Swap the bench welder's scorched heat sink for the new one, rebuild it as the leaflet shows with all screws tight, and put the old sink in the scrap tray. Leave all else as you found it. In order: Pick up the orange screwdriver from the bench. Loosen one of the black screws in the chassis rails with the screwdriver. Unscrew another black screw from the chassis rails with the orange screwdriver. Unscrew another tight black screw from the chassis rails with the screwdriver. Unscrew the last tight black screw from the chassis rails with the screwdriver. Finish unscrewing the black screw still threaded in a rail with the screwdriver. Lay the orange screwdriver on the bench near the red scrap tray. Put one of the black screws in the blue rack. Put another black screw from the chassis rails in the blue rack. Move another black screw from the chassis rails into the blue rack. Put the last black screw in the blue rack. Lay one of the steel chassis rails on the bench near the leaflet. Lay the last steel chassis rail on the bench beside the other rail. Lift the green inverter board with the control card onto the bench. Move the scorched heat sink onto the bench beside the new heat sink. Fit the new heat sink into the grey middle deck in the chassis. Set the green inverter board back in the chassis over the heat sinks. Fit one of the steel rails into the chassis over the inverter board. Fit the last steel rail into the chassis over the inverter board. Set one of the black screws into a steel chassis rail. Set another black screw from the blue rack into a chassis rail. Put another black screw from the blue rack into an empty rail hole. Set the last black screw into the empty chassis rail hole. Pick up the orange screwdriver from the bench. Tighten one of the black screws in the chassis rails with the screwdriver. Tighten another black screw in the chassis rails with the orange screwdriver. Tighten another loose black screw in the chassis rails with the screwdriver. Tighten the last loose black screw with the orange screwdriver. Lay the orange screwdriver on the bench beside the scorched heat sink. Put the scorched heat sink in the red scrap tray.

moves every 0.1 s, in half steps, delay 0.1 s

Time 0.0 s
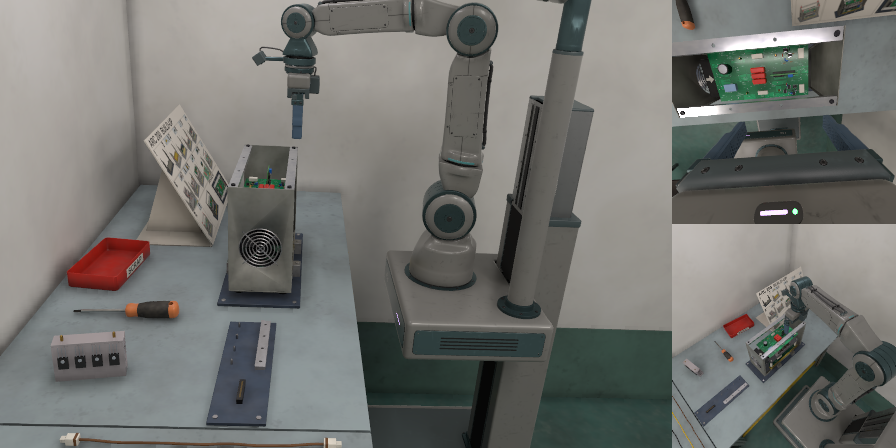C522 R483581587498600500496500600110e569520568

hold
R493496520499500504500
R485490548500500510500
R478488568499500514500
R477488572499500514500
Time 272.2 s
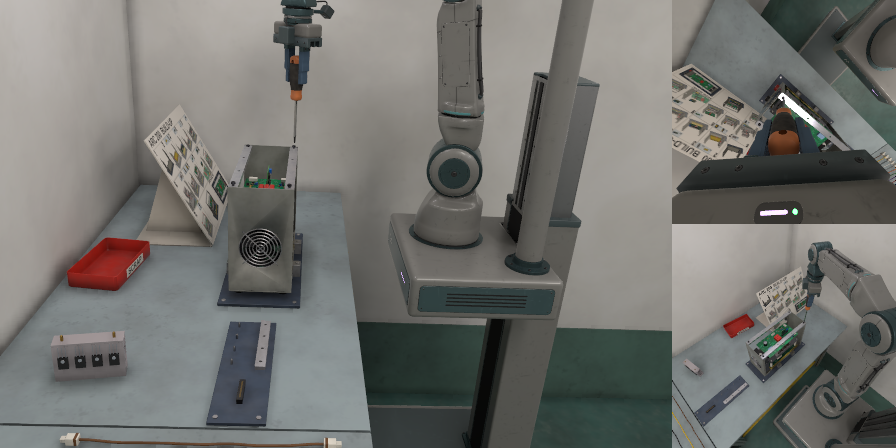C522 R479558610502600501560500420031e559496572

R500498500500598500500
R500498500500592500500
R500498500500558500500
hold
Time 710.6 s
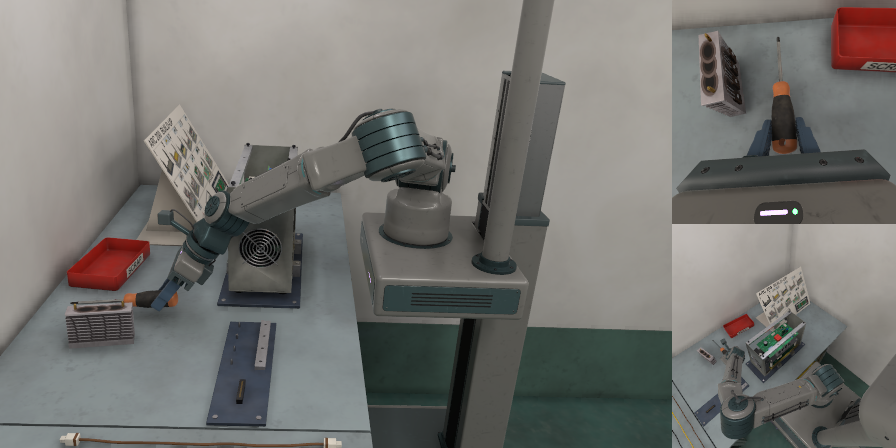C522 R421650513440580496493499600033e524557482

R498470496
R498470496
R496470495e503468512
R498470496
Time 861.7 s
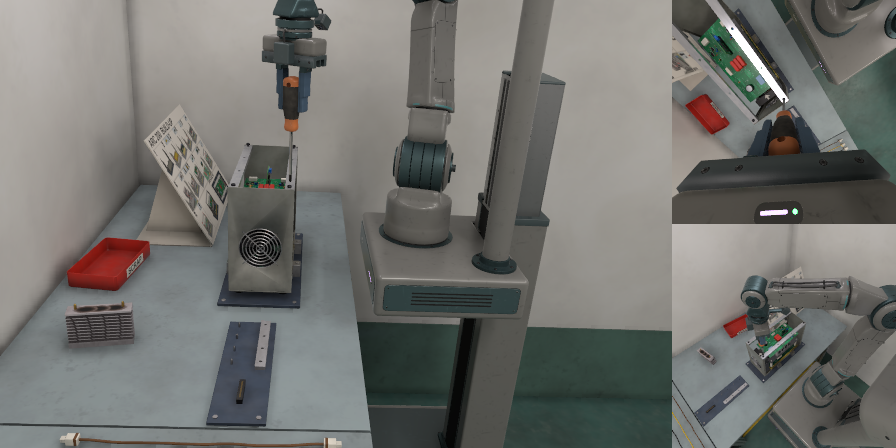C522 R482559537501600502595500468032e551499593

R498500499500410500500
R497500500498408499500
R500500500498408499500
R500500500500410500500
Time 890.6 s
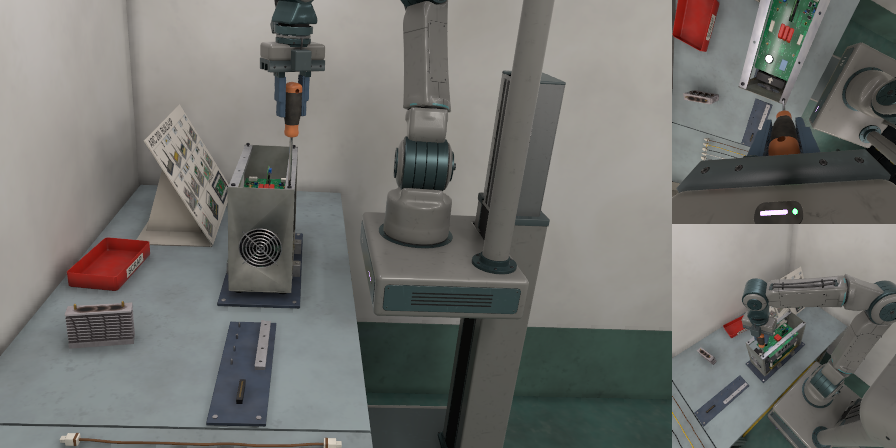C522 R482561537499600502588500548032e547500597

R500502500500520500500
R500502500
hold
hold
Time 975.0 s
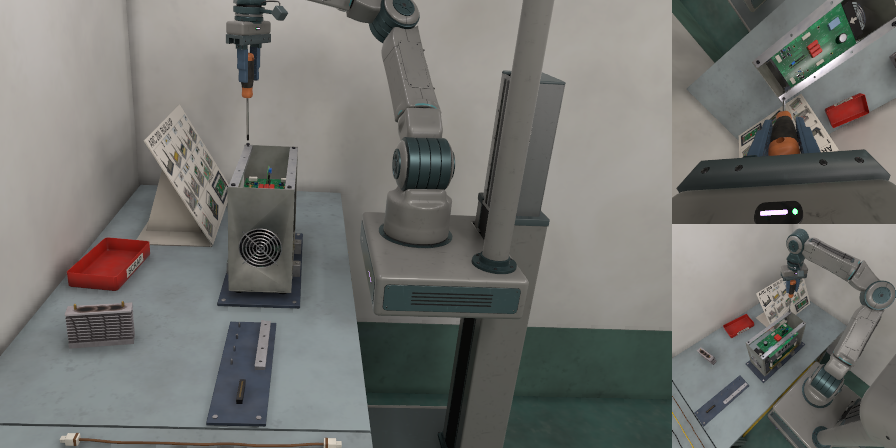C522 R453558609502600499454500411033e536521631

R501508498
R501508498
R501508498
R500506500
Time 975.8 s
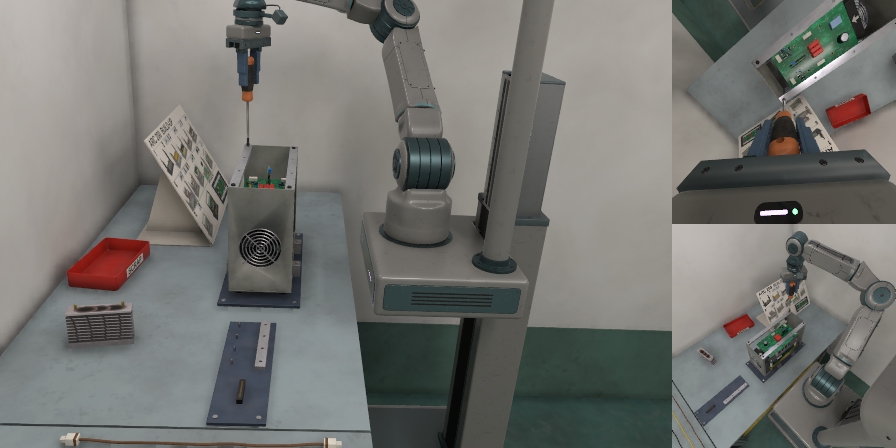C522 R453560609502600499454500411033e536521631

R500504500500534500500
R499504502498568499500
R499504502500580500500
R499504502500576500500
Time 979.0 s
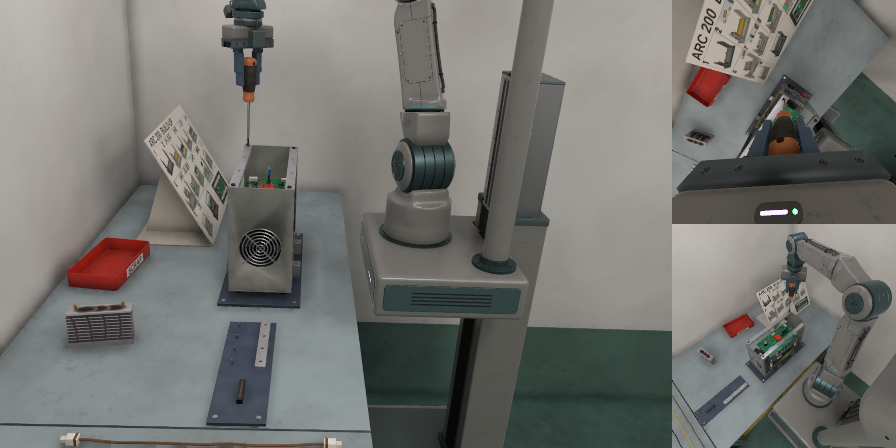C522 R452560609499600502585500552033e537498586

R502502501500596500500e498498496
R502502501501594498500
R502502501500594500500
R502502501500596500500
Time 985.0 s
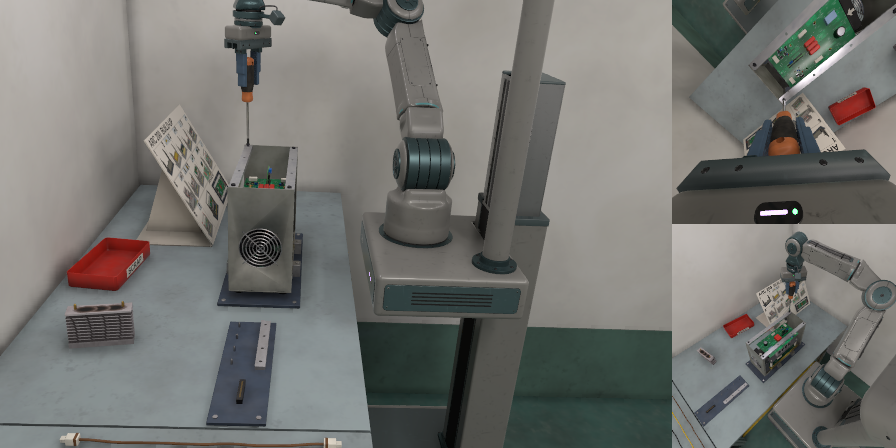C522 R453560609502600499441500419033e538516625

R498502499500564500500
R500500500499588502500
R500500500500598500500
R497500500500600500500
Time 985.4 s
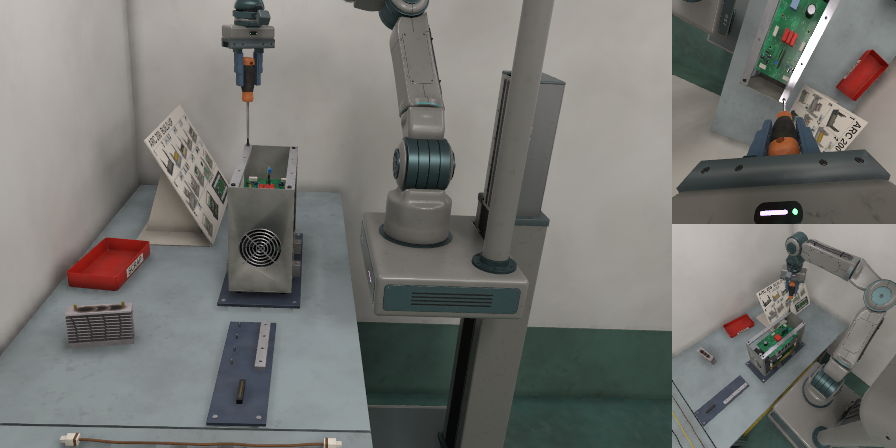C522 R453560609500600498405500469033e540509616

R497502500500600500500
R499502502500600500500e500472446
R499502502501600498500
R499502502501600498500
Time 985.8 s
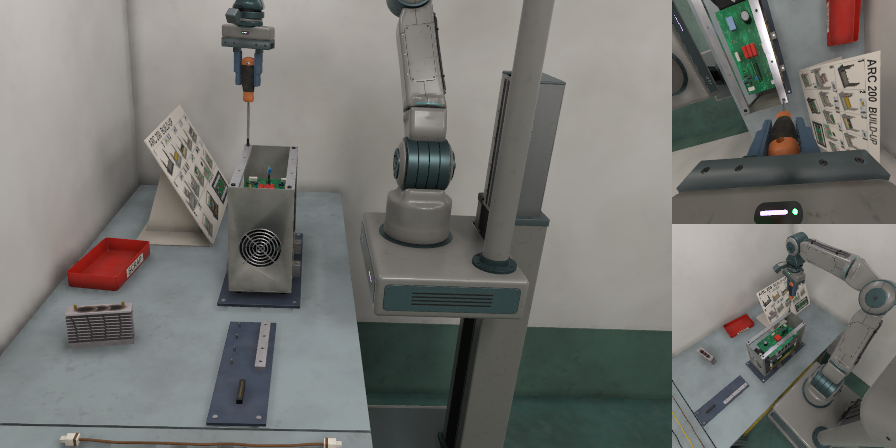C522 R453560609499600497406500535033e540503603

R499502502501600498500
R502502501501600498500e494488461
R500502503501600498500
R500502503501600498500
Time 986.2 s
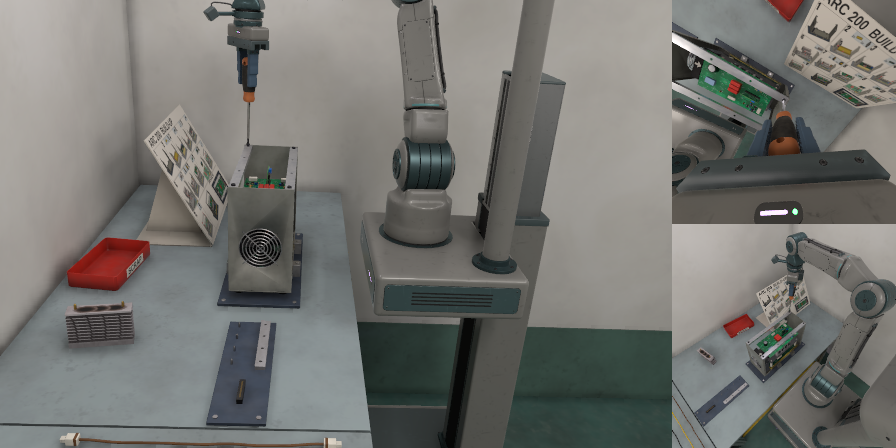C522 R452561609497600499464500593033e539500594

R502502501501600498500
R502502501501600498500
R502502501501600498500e495498489
R502502501500600497500
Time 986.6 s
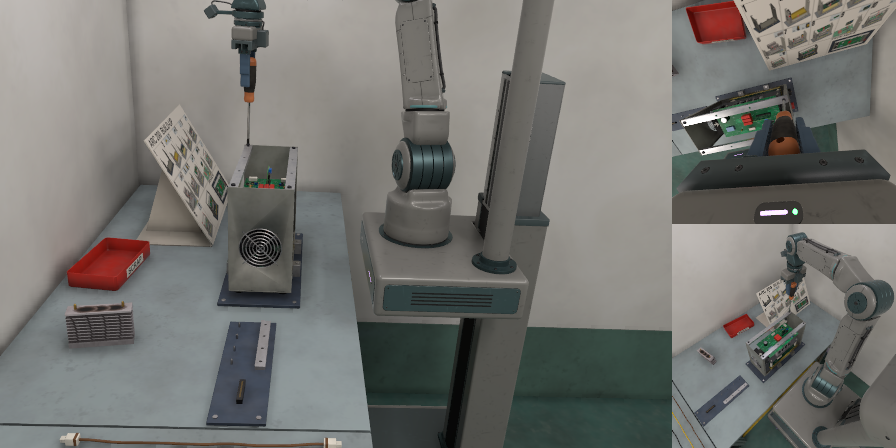C522 R452561609497600501530500596033e538498588

R502502501498600499500
R502502501500600500500
R501502498500600500500
R501502498498600499500
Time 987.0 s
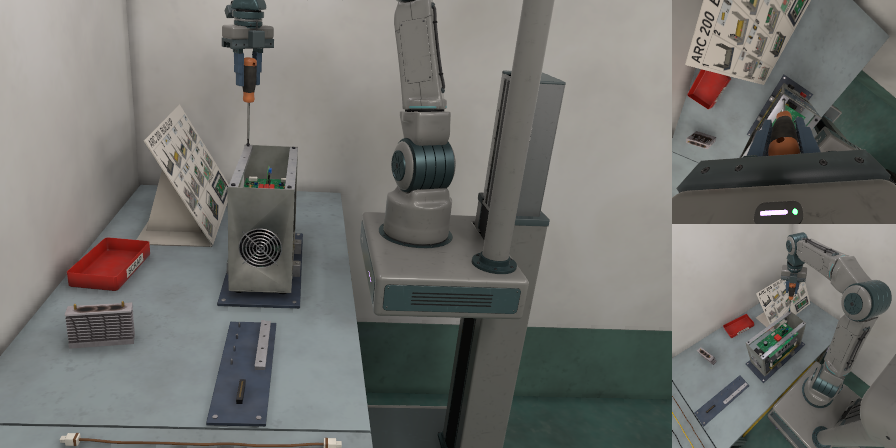C522 R452561609499600502591500540033e537498585

R500502500498600499500
R501502498498600499500
R501502498500600500500e501500498
R501502498500594500500
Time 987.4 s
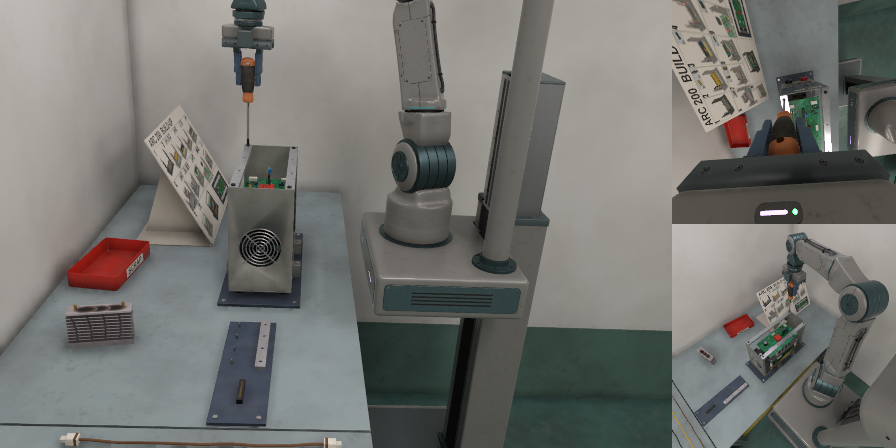C522 R452561609501600503594500466033e536498583

R500502500500558500500
R500502500500520500500
hold
hold
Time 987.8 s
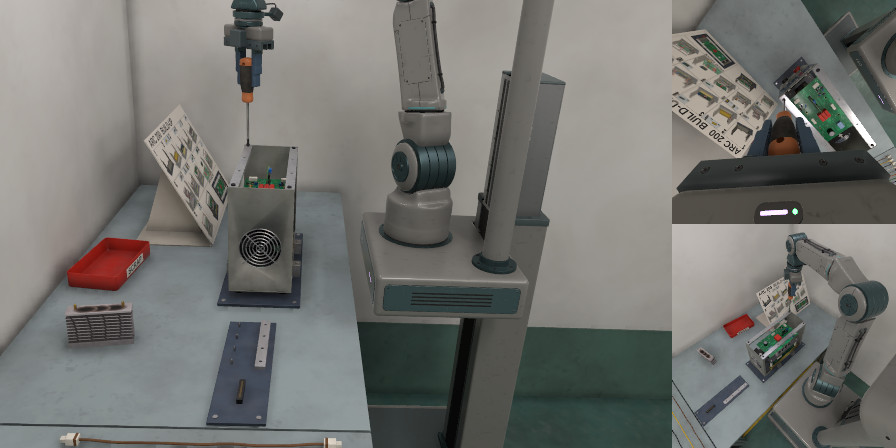C522 R452561609501600502582500443033e536498583

R499498502
R499496502
R500492500
R501490498
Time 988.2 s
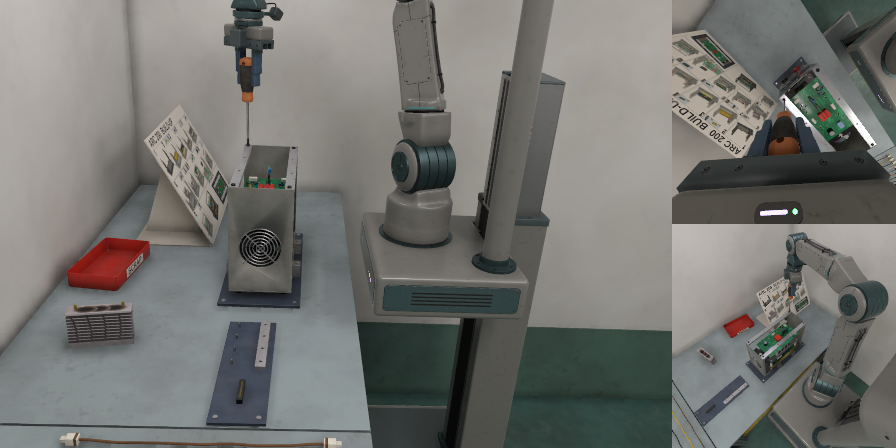C522 R452560610501600502582500443033e536498583

R501490496
R501490496500494500500
R501492498500458500500
R503496500500422500500
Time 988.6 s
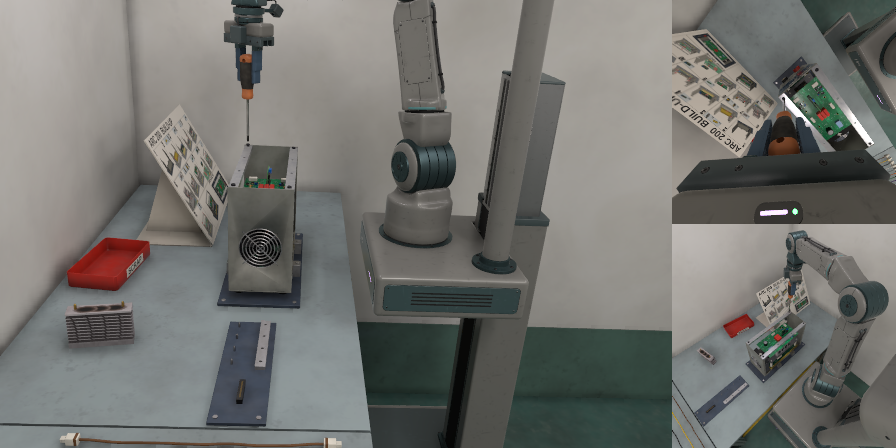C522 R452558609501600502586500448033e537497582

R502500501500406500500
R500500500498402499500
R499500502498402499500e502502514
R499500502500402500500
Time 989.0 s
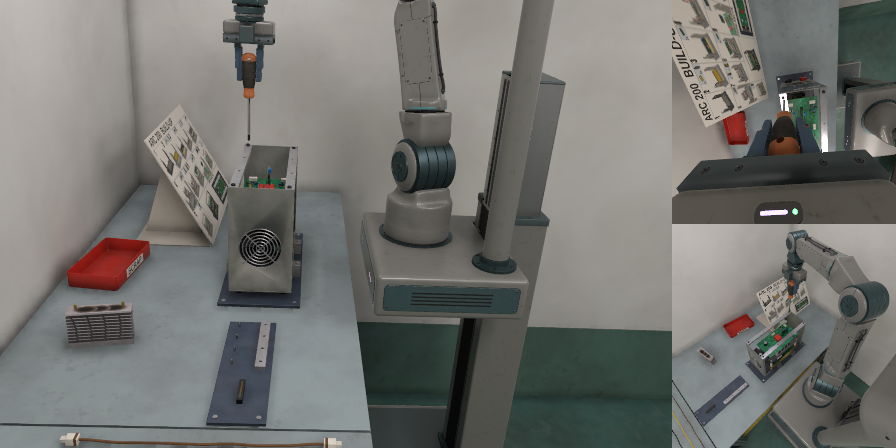C522 R453558609500600502599500516033e537498584

R502500501500402500500
R501500498500402500500e506502509
R501500498500402500500
R502500501500402500500
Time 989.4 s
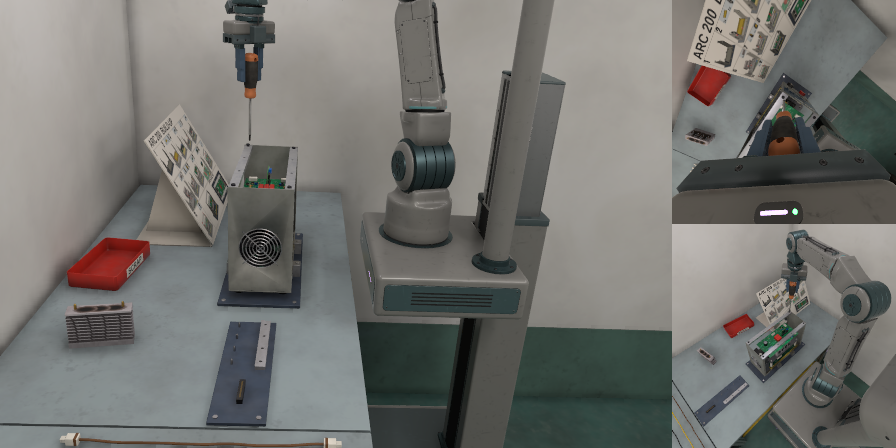C522 R453558609498600501562500579033e538498586

R501500498500402500500e505502514
R500498500500402500500
R499498502500402500500
R498500499500402500500e505504524
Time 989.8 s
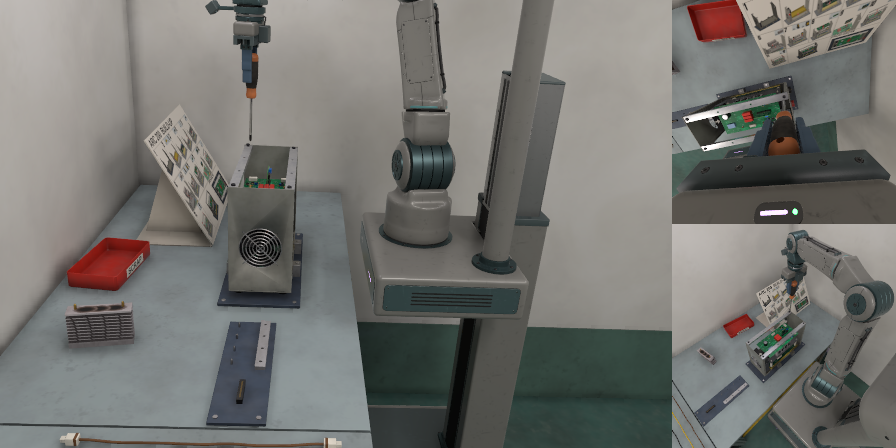C522 R454558609498600500492500600033e539498589

R498500499500400500500
R502500501500402500500
R500500500500402500500e507510535
R498500499500402500500
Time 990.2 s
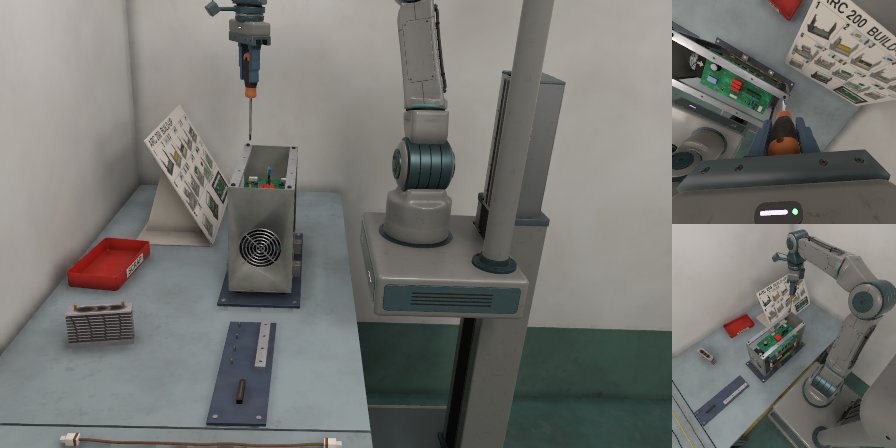C522 R453558609499600498427500568033e540500595

R500500500500402500500
R500500500500402500500e505520554
R500500500500402500500
R500500503500402500500
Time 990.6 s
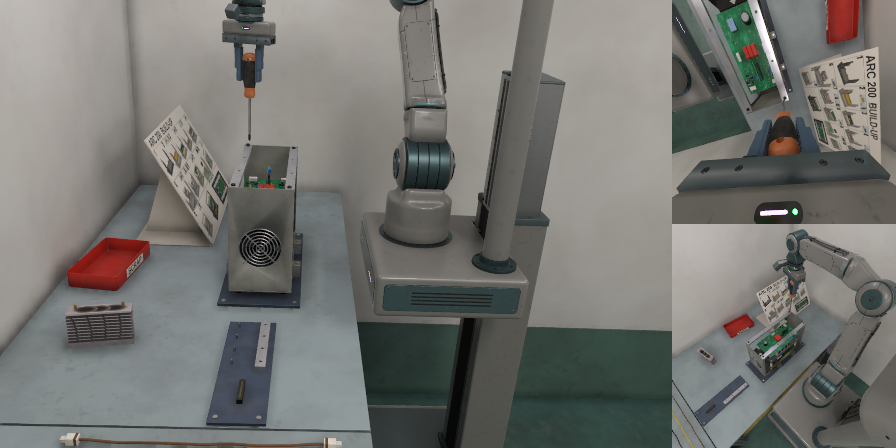C522 R453558609500600498400500500033e541504607

R500500500500402500500
R501500498500402500500
R501500498498402499500
R500500500498408499500
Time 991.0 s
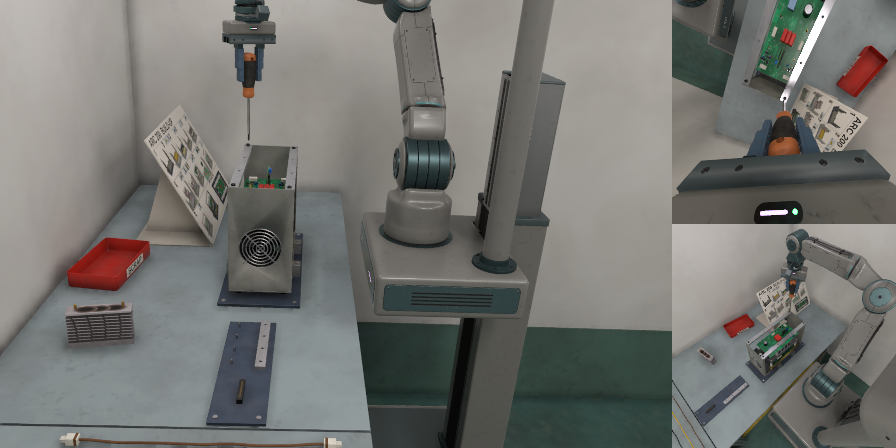C522 R453558610501600499426500433033e540511619

R500500500500444500500
R498500499500480500500
hold
hold
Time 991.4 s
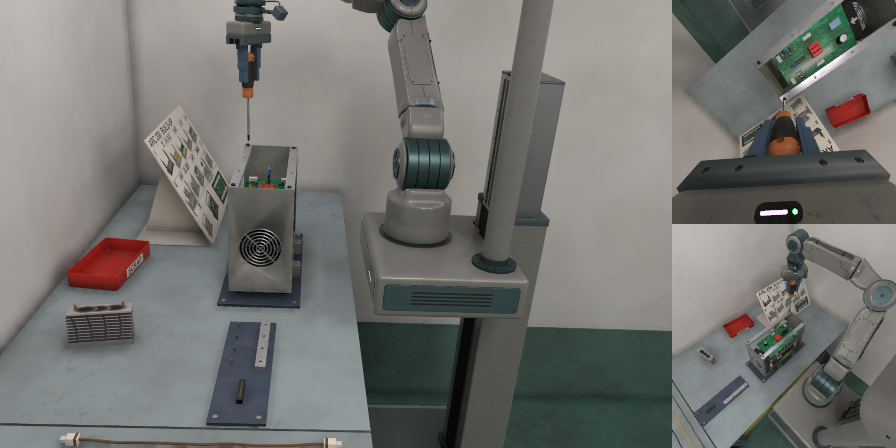C522 R453558609502600499454500411033e538514623

R502498501
hold
hold
hold
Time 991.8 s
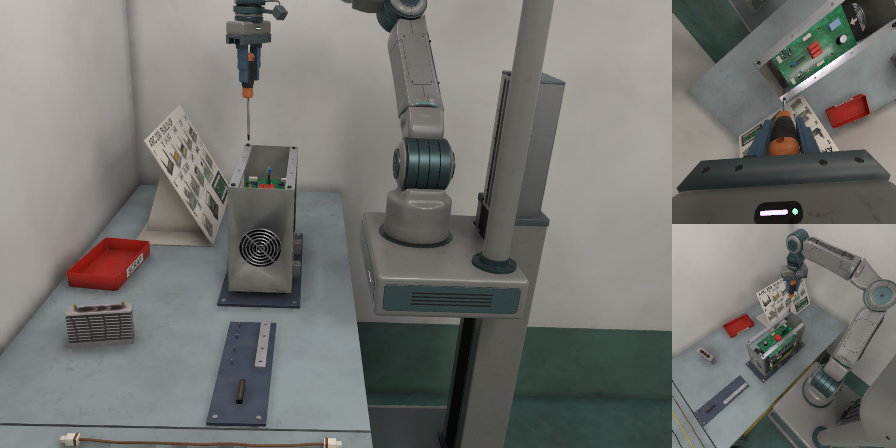C522 R453558610502600499454500411033e538514623

hold
R498504499
R496508499
R496508499
R498506499
R502506501
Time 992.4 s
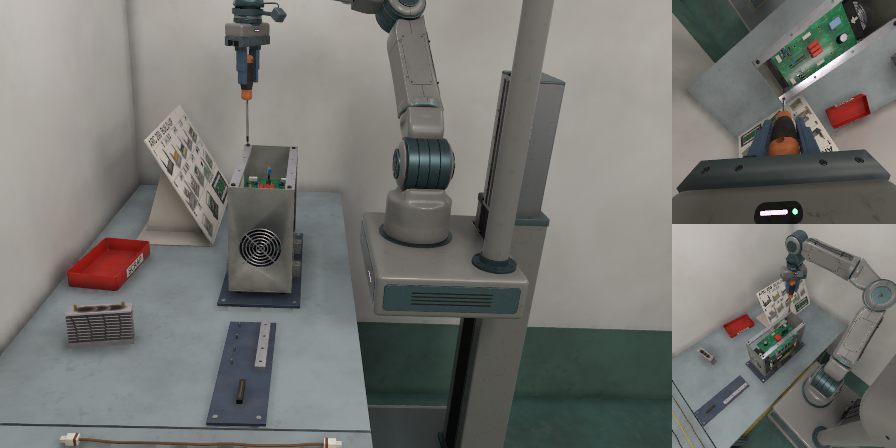C522 R452560609502600499454500411033e538515623

R502508501500502500500
R500506500500516500500
R497502500502530501500
R497502500502536501500
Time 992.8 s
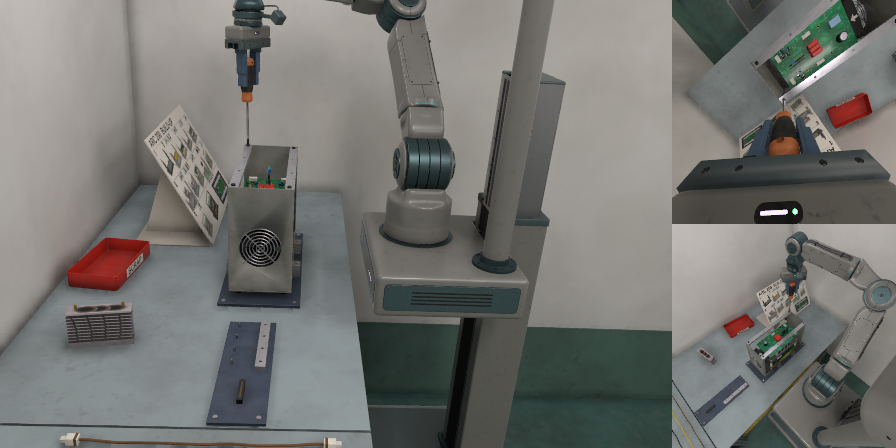C522 R452561609503600499447500415033e538513622

R497500500500540503500
R497500500500564503500
R498500499502588501500
R500502500502598501500
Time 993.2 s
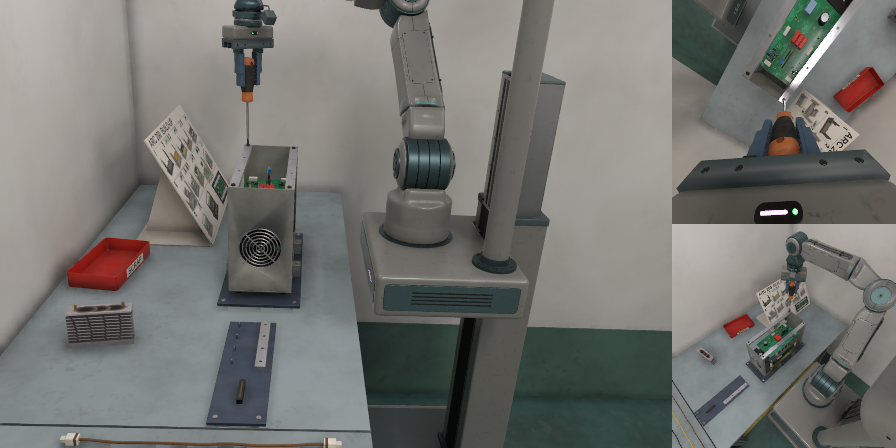C522 R452561610502600497417500444033e540508614

R500502500502600501500
R500502500501600498500
R497500500501600498500e495480449
R499500502501600498500
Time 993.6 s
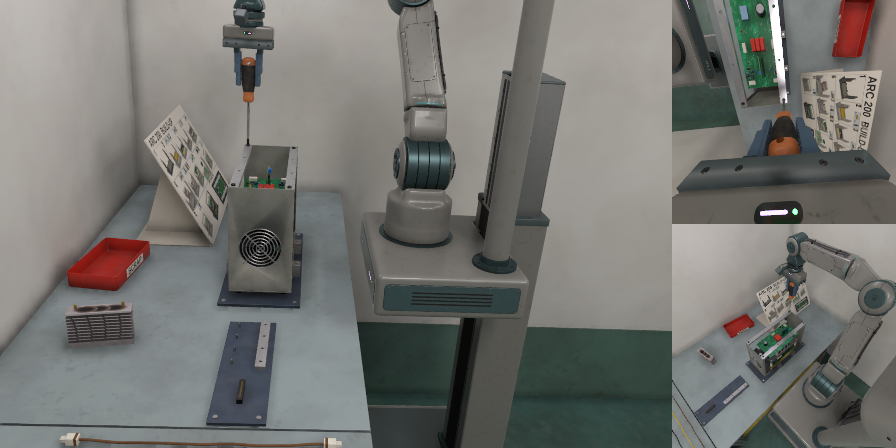C522 R453561609499600497401500516033e540502602

R500502503501600498500
R500500503501600498500
R502500501501600498500
R502502501501600498500e494494474
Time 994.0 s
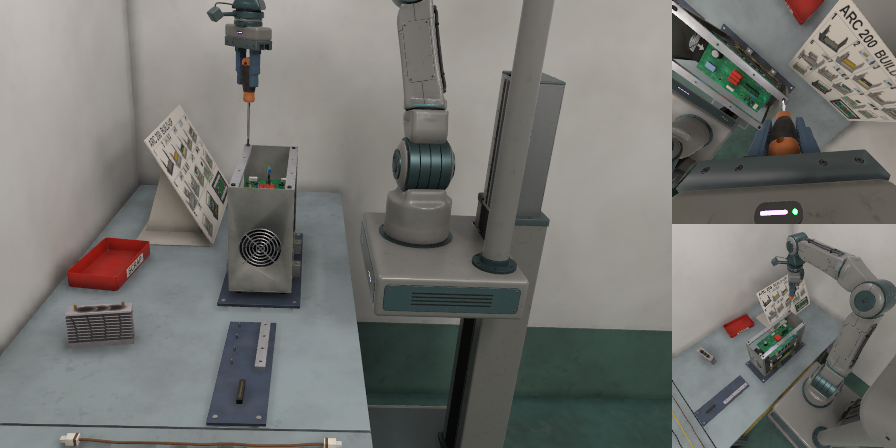C522 R452561609498600498440500580033e539499592

R502502501501600498500
R500502503501600498500
R500502503500600497500
R500502503501600498500
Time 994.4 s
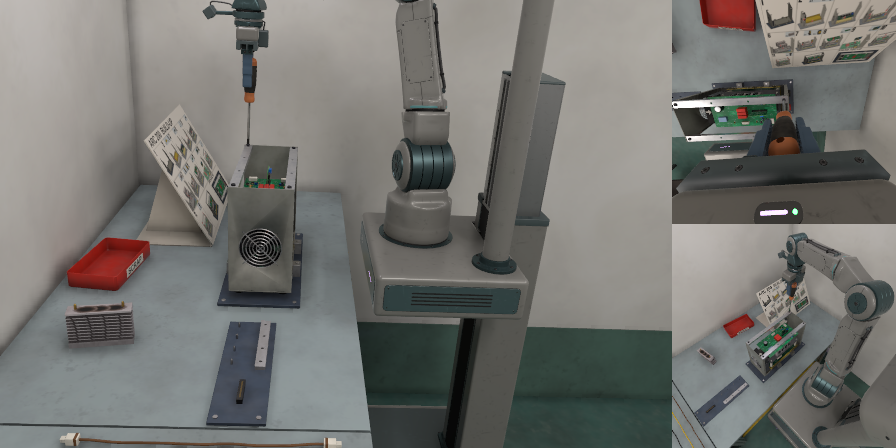C522 R452561609497600500511500599033e538498587

R502502501501600498500
R502502501501600498500e496498495
R502502501501600498500
R502502501498600499500
